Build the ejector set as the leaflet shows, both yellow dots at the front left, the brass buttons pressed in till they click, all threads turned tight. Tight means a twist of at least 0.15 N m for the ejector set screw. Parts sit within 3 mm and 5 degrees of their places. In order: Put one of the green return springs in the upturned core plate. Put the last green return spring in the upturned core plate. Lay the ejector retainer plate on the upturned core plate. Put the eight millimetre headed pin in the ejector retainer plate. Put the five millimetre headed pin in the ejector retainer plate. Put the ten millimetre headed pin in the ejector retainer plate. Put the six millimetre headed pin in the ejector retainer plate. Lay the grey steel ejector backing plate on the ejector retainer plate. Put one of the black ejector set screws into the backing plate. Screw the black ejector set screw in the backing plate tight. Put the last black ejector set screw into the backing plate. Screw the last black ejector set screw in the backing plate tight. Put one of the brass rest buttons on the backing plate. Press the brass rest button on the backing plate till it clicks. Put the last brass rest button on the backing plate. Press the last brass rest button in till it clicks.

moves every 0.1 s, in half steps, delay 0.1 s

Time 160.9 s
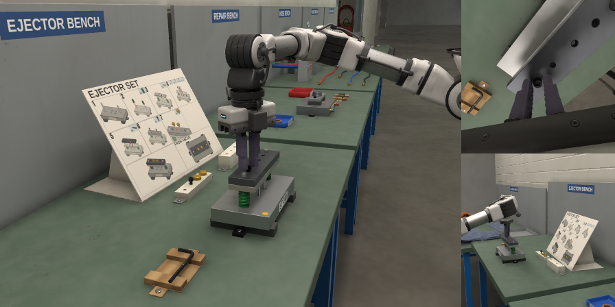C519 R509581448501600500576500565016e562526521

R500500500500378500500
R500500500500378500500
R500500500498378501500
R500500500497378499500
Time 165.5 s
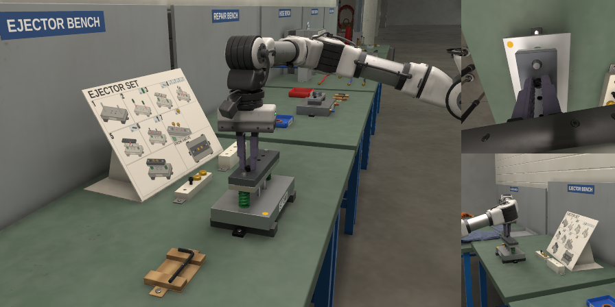C519 R509582448500600500405500533012e561531522

R501502502502622499500
R501502502504624499500
R501502502503624498500
R501502502502622499500
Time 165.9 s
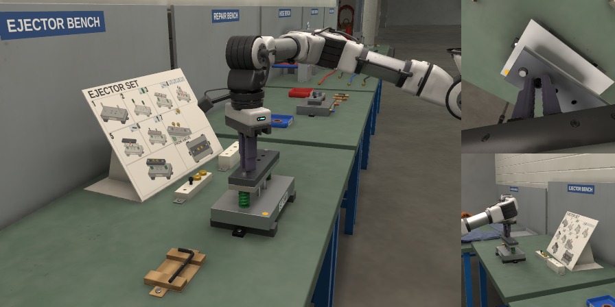C519 R509582448500600500467500594012e562527522

R500502500503622501500
R500502500504622499500e502494496
R500502500502622499500e499502498
R500502500502622499500
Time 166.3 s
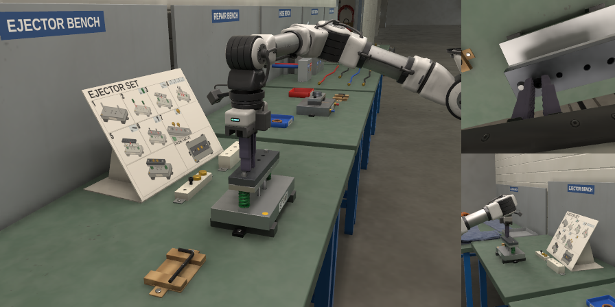C519 R509582448500600500543500590012e563524521

R500502500502622499500e498504501
R500502500502622499500
R500502500502608499500e502496499
R500500500502582499500
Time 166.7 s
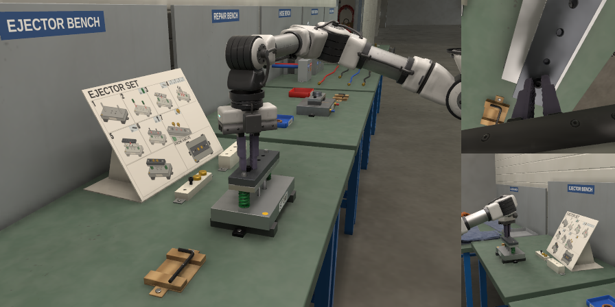C519 R509582448500600500597500524012e563523521

R500500500502550499500
R500500500500522500500
hold
hold
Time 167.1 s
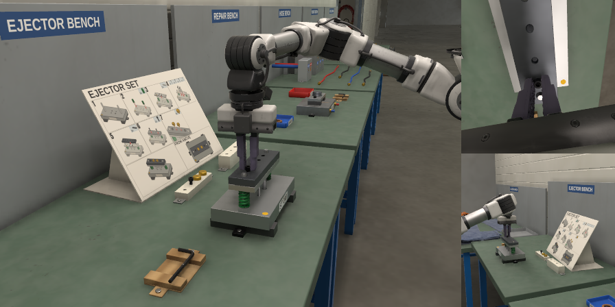C519 R509582448501600500596499472012e564522520

R500500500500500500510
R500500500500500500505
hold
hold
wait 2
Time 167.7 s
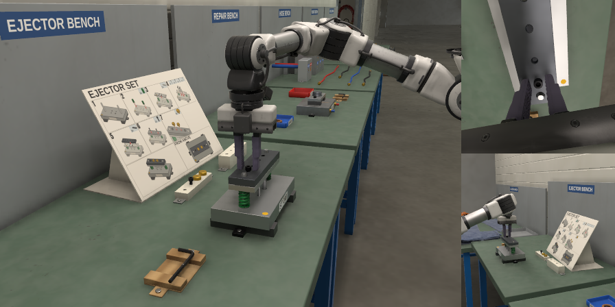C519 R509582449501600500596500471021e564522520

R500500500500496500500
R500498500500476500500
R500494500500452500500
R500496500498420501500
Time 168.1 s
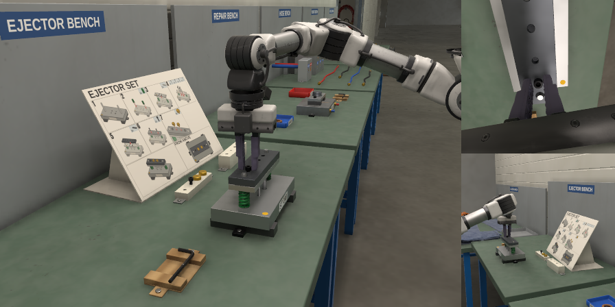C519 R509582449501600500597500474017e564522521

R499498498498394501500
R500500500498382501500
R500500500500378500500
R500500500500378500500
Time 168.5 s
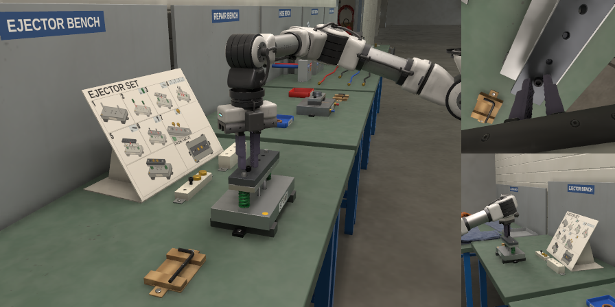C519 R509581448500600500589500546017e563526521

R500500500499378498500
R500500500497378499500
R500500500497378499500
R500500500498378501500
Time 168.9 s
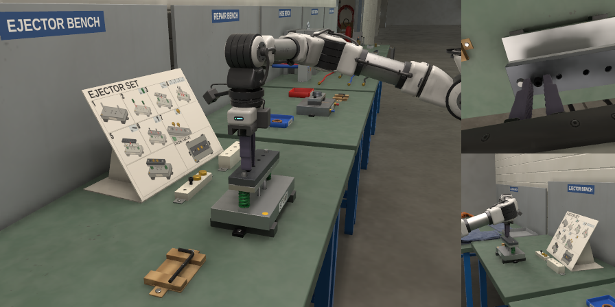C519 R509581448501600500520500598017e561530522

R500500500498378501500
R500500500498376501500
R498500501497376499500
R500502500499378498500
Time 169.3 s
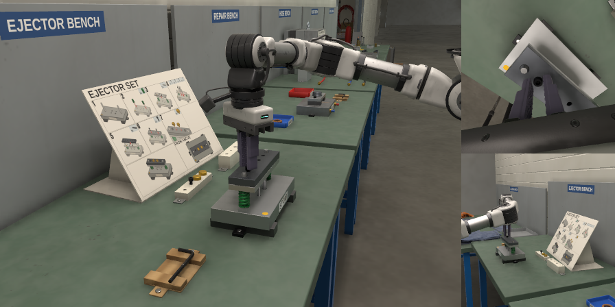C519 R509581448500600500445500583017e561534522

R500500500498378501500
R500500500498378501500
R501500502498378501500
R500500500499378498500
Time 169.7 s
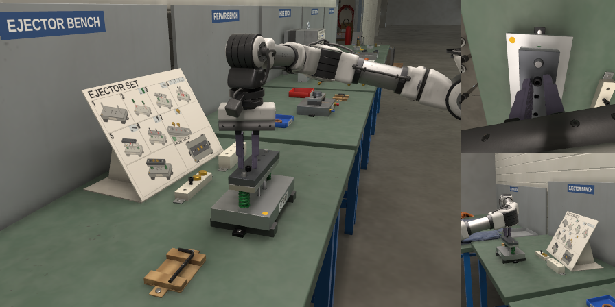C519 R509581448500600500400500509017e560537522

R500500500499378498500
R499500498498378501500
R500500500498378501500e501494502
R500500500497378499500
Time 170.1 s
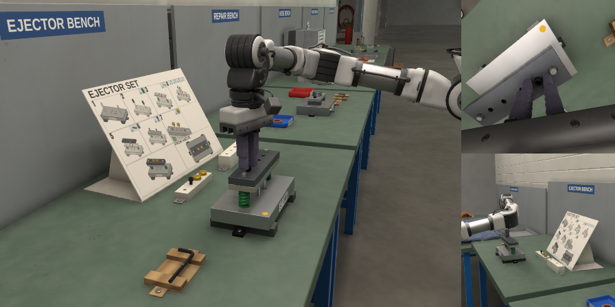C519 R509581448500600500439500421017e559539522

R500500500499378498500
R500502500500378500500
R500500500498382501500
R500502500498404501500
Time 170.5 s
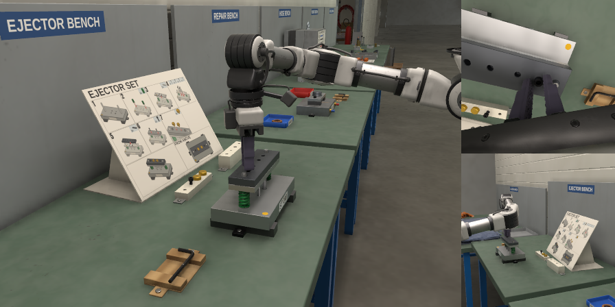C519 R509581448501600500523500403017e559539522

R500506500500432500500
R500506500500464500500
hold
hold
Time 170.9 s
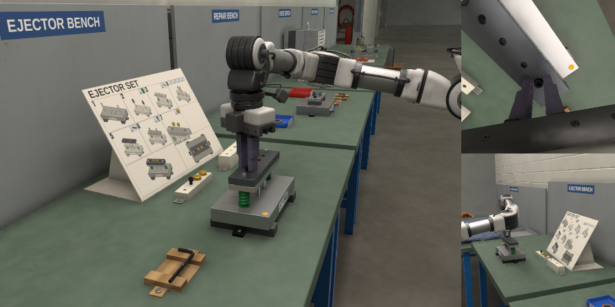C519 R509582448500600500569500427017e559541522

hold
R500500500500500500483
hold
hold
hold
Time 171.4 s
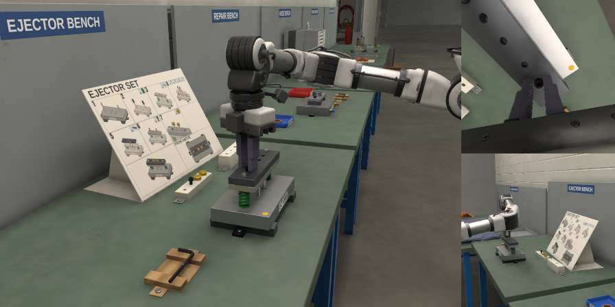C519 R509582448500600500569500428017e559541522

hold
hold
R500500500500512500500
R500500500500534500500
R500500500502564499500
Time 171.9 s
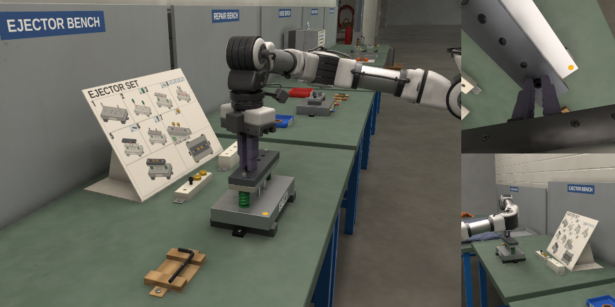C519 R509582448500600500567500426012e559541522

R498500501502596499500
R498500501502614499500
R498502501503620501500
R498502501503622501500
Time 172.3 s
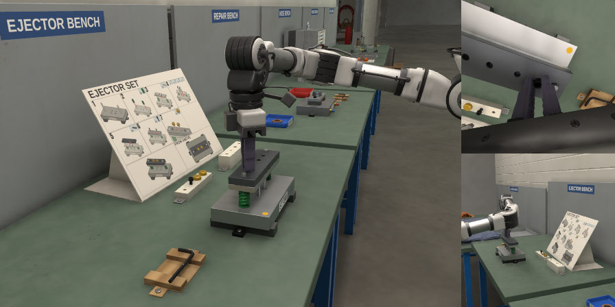C519 R509582448501600500510500401012e559539522

R498500501503624501500
R500500500503624501500
R500500500503622501500
R500500500503622501500
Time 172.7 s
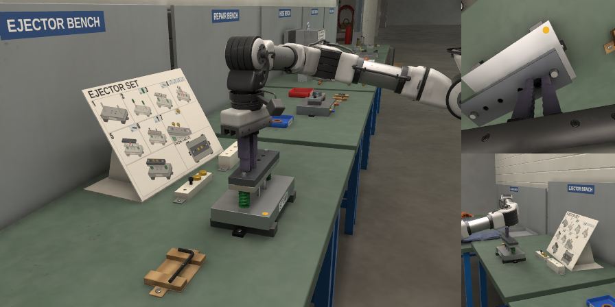C519 R509582448501600500437500422012e560536522

R500500500503622501500
R501502502503622501500
R501502502502622499500
R500502500502622499500
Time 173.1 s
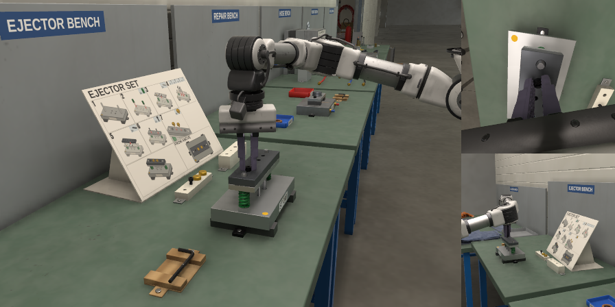C519 R509582448500600500401500511012e561532522

R500502500502622499500
R500502500503622501500
R500502500503622501500
R500502500502622499500
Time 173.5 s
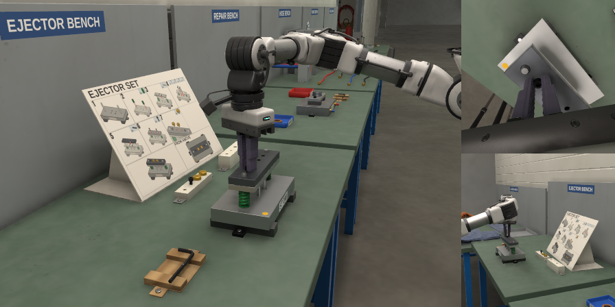C519 R509582448500600500446500584011e562528522

R500502500502622499500
R500502500502622499500e506482494
R500502500502622499500e502498499
R500502500503622501500e497506499
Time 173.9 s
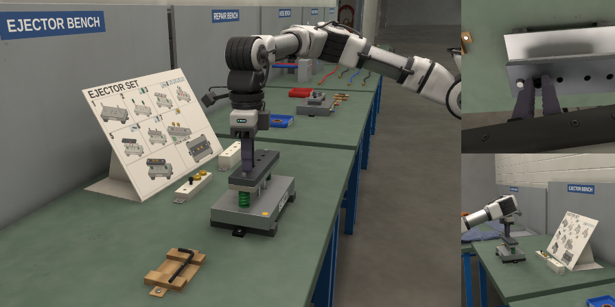C519 R509582448500600500532500595011e563523521

R500502500503622501500
R500502500502622499500e497506499
R500502500502622499500
R500502500502608499500e501496497
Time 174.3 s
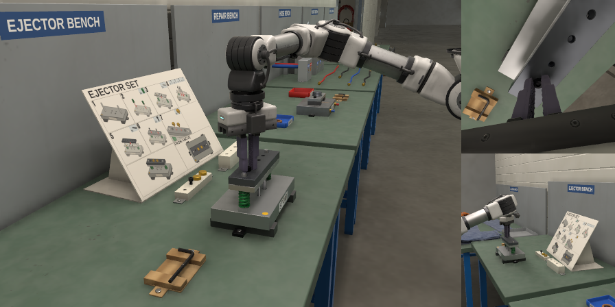C519 R509582448500600500594500535011e563524521

R500502500502582499500
R500502500502552499500
hold
hold
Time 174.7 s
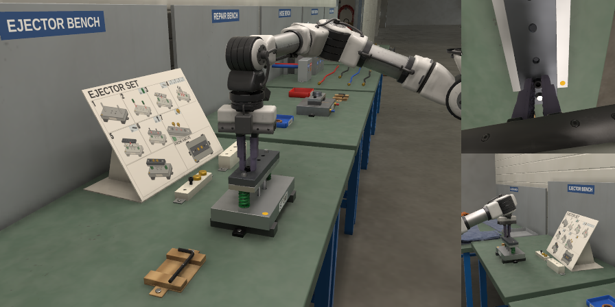C519 R509582448500600500597500474011e564522520

R500500500500500500500
hold
hold
R500500500500498500510
R500500500500498500505
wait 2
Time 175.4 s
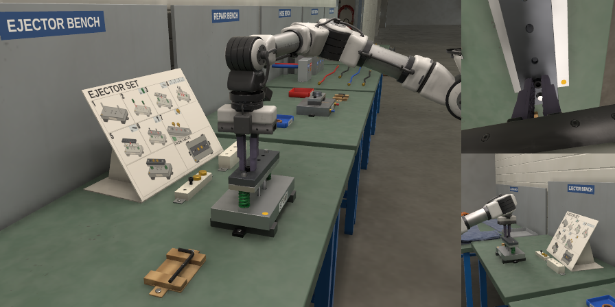C519 R509582448500600500596500472014e564522520

hold
hold
R500498500500488500500
R500494500500468500500
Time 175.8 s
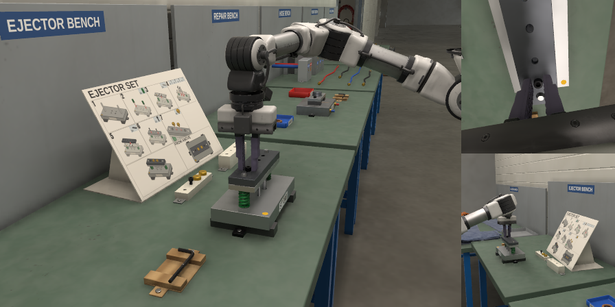C519 R509582448500600500596500472016e564522520

R500492500497438499500
R500496500497406499500
R500500500498386501500
R500500500498378501500
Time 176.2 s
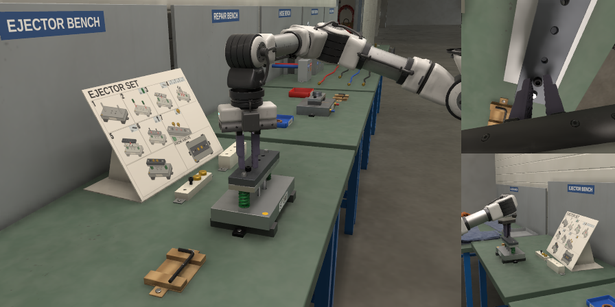C519 R509581448501600500599499515016e563524521

R500500500500376500500
R500500500500378500500
R500500500498378501500
R500500500497378499500
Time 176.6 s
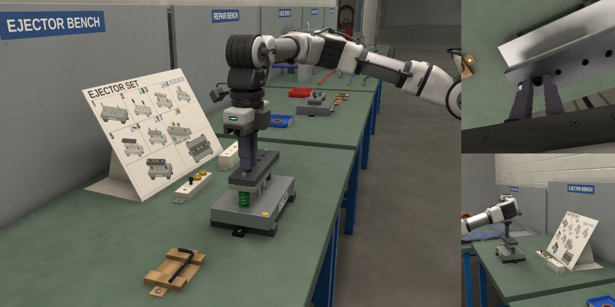C519 R509581448500600500541500591016e562529521

R500500500497378499500
R500500500498378501500
R500502500498378501500
R500500500498378501500
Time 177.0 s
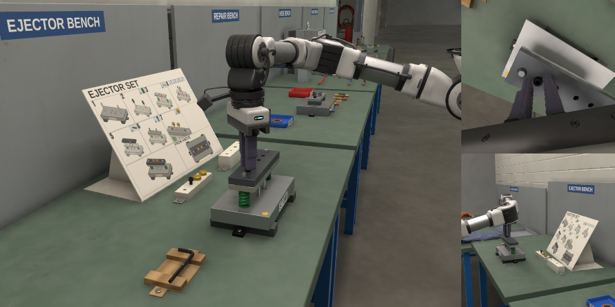C519 R509581448500600500454500589016e561533522

R500500500500378500500
R500500500500376500500
R500500500497376499500
R500500500497378499500
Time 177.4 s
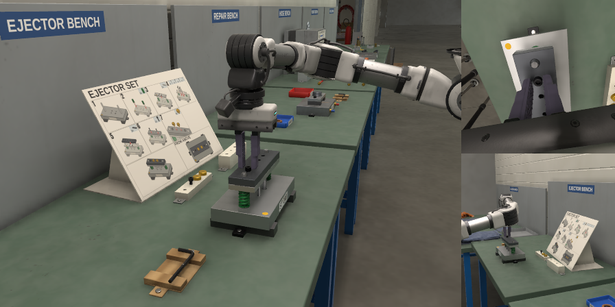C519 R509581448500600500402500520016e560536522

R500500500497378499500
R500500500498378501500
R498500501498378501500
R500500500500378500500e502494499
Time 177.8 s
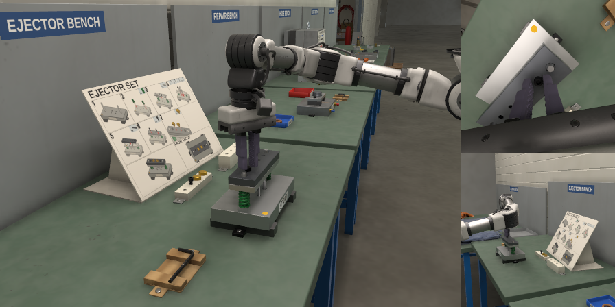C519 R509581448500600500423500436016e560538522

R500500500500378500500
R500500500498378501500
R500500500497378499500
R500500500499378498500
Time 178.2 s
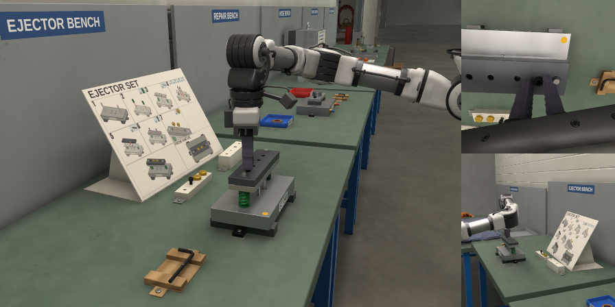C519 R509581448500600500501500400016e560539522

R500502500500392500500
R500508500500418500500
R500508500500450500500
R500506500500478500500
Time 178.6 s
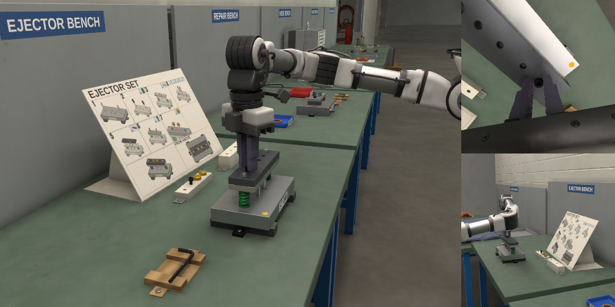C519 R509582448500600500562500421016e559541522

hold
R500500500
hold
R500500500500500500483
R500500500
hold
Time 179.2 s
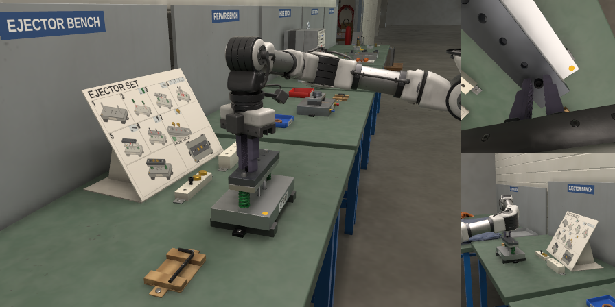C519 R509582448500600500569500428016e559541522

hold
hold
hold
R498500501500512500500
R498500501500534500500
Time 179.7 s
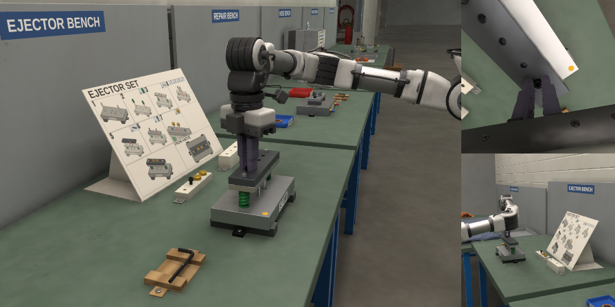C519 R509582448500600500569500428012e559541522

R498500501500564500500
R498500501500596500500
R498500501503616501500
R498500501503622501500
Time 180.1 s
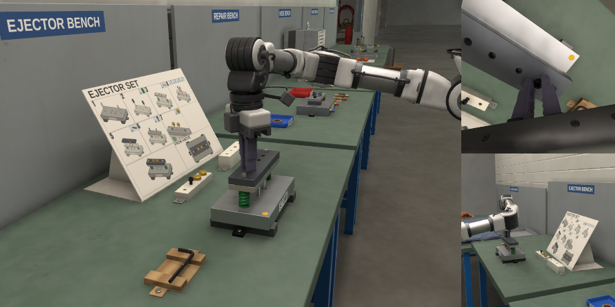C519 R509582448501600500542500409012e559540522

R498500501503624501500
R498500501503624501500
R498500501503624501500
R498500501503622501500
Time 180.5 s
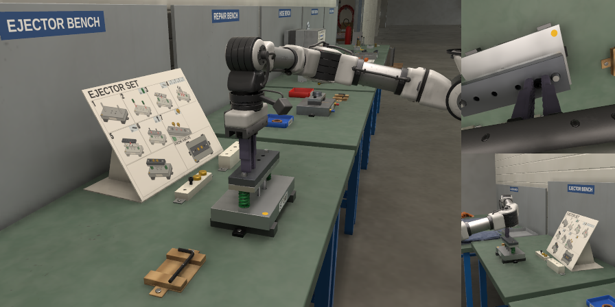C519 R509582448501600500447500415012e560537522

R499500503503622501500
R499500503503624501500
R501500502502624499500
R501500502502622499500
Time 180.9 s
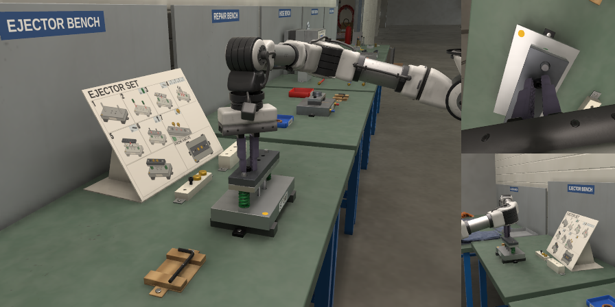C519 R509582448500600500401500488012e561534522

R501500502503622501500
R501500502503624501500
R501500502502624499500
R501500502502622499500e502486496
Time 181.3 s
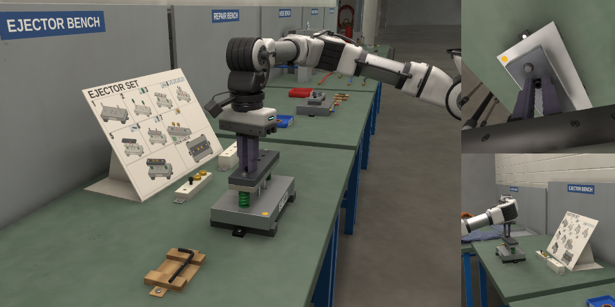C519 R509583448500600500429500570012e562530522

R501500502503622498500
R500500500503622498500
R502500499502622499500
R502500499503622501500
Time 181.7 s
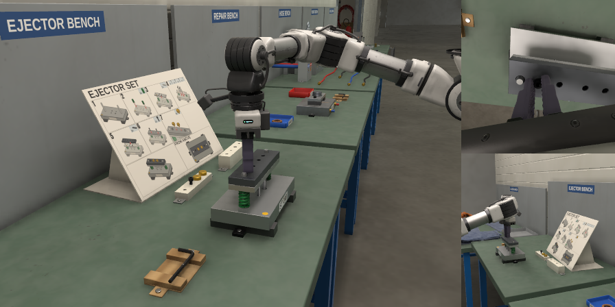C519 R509583448501600500510500599012e563526521

R500500500503622501500e500498500
R502500499502622499500
R502500499502622499500e501496497
R502500499502622499500e499504498
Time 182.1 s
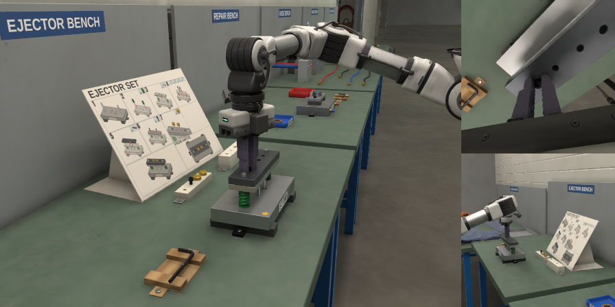C519 R509583448500600500577500563012e563524521

R500500500502608499500
R500500500502582499500
R500500500500550500500
R500500500500522500500
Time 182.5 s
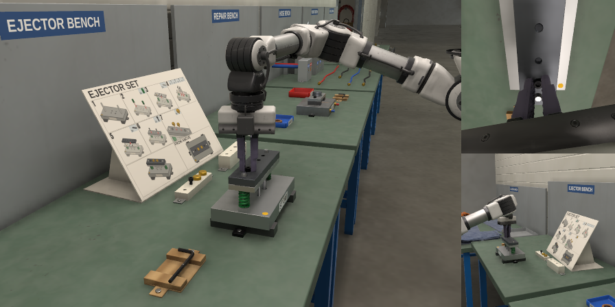C519 R509583448500600500599500487012e564523520

hold
hold
R500500500500500500510
R500500500500500500505
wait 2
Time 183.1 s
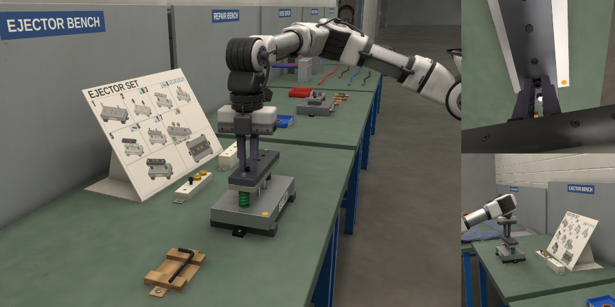C519 R509583449500600500596500472012e564522520

hold
hold
R500500500500496500500
R500494500500478500500
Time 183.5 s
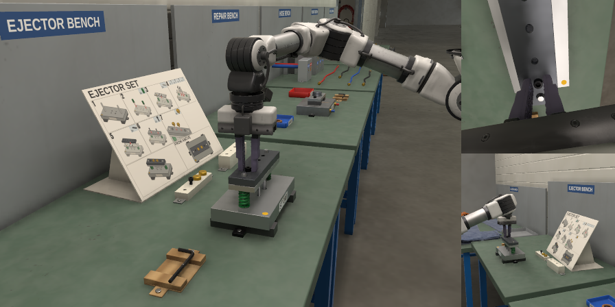C519 R509583448500600500596500472017e564522520

R500490500500454500500
R500492500499422498500
R500496500497396499500
R500500500498382501500
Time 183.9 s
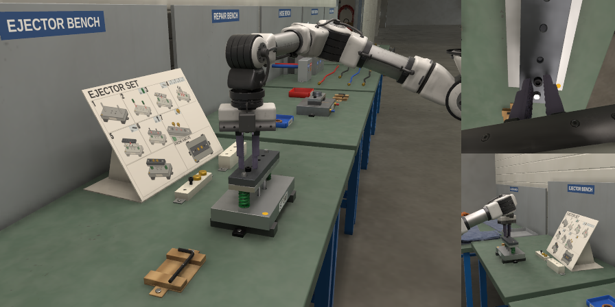C519 R509581448500600500600500495017e563523521

R500500500498380501500
R500500500498380501500
R500500500500380500500
R500500500500380500500
